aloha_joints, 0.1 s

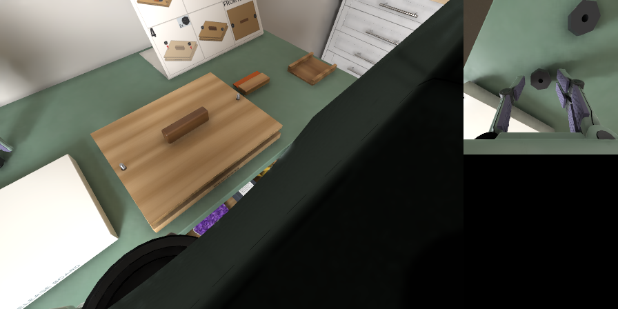R joints -64 110 88 84 70 94 -61, 751 187 33, 0 0 -100, 64 -77 0, 59. Torso joints 580. Base. Head -41 56. Camera 210 -47 418, 42 -37 -83, -66 -75 0
[-1.113, 1.920, 1.536, 1.471, 1.225, 1.642, -1.068, 0.49, 0.580, 0.000, 0.000, 0.000, -0.717, 0.973]

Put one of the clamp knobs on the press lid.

[-1.116, 1.910, 1.543, 1.482, 1.234, 1.629, -1.072, 0.49, 0.580, 0.000, 0.000, 0.000, -0.717, 0.972]
